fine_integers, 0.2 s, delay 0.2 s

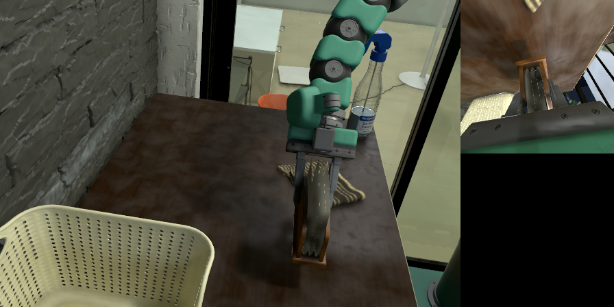R 546 354 820, 0 61 -79, -100 0 0, 41. Camera 632 953 1284, 8 -83 -55, -99 -15 8
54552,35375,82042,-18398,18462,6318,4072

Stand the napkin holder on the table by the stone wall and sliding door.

54525,35416,83756,-18413,18440,6398,3473
